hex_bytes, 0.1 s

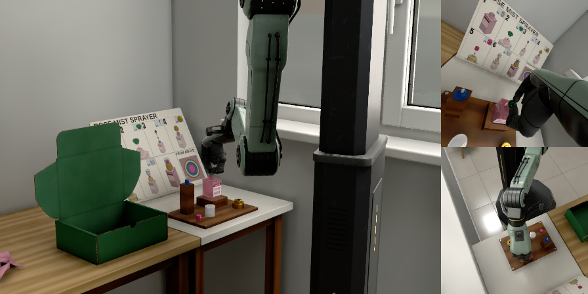R -22 549 2029, -3 100 6, -47 -7 88, 2, tips 22 39 129, 25 69 131, 8 52 89, -13 48 80. Camera 669, 0 22 97, 100 -1 0

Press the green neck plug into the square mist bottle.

8007FE830800800800FFD8008127FF800800800800800800800800800
